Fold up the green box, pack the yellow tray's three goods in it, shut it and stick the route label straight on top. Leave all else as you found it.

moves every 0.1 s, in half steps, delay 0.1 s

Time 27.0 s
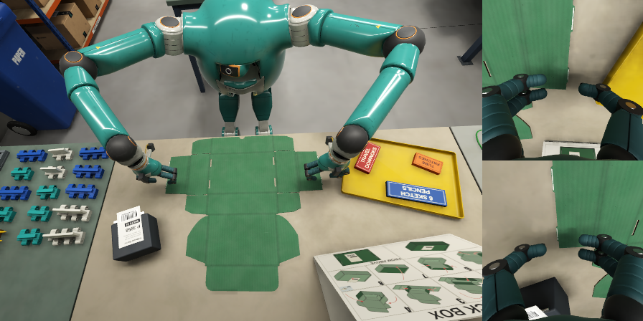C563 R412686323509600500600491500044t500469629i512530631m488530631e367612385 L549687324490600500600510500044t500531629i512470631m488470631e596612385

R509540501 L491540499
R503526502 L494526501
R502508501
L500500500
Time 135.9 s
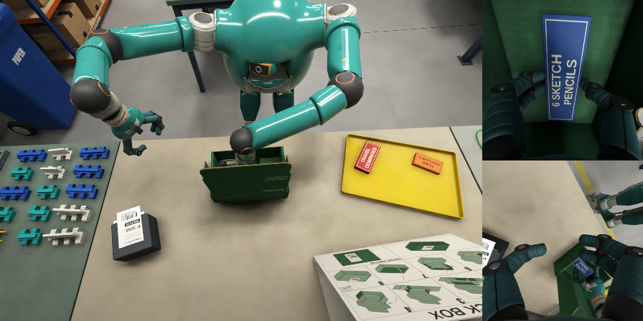C563 R416645340510598514556483581044t500469630i512530631m488530631e386608401 L487691329500600501496499600050t500535645i512467646m488467646e555622358

L500500500
hold
Lt500493499i500505499m500505499
Lt500498500i500502500m500502500
L500496500t500501500i500499500m500499500
L500484500t500502500i500498500m500498500
L500468500t500503500i500497500m500496500
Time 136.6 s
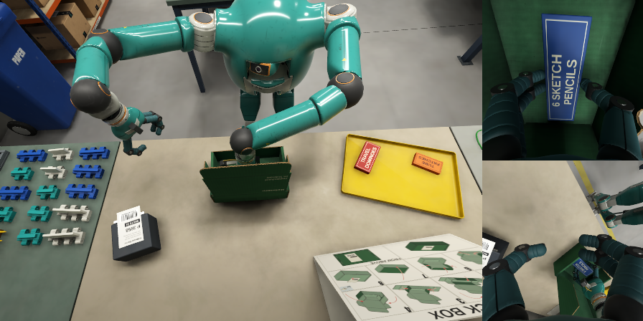C563 R416645340510598514556483581044t500469630i512530631m488530631e386608401 L487691329500600500496500600052t500536645i512466647m488466647e555622358

L500438500t500504500i500496500m500495500
L502416504t500508500i500491500m500491500e503450507
L510414524
L524426547
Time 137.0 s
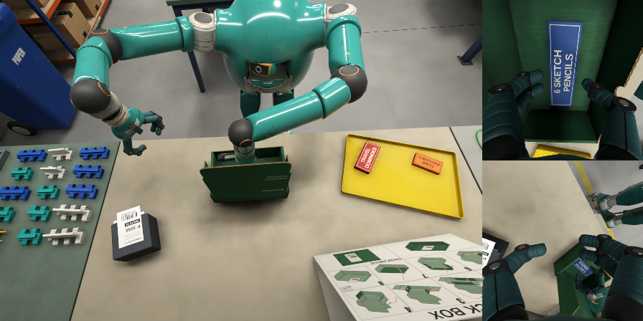C563 R416645340510598514556482581044t500469630i512530631m488530631e386608401 L487679329500600500496500600062t500540645i512462647m488461647e556616359

L540446570500500500500
L554468580
L576482563e587470511
L595488538
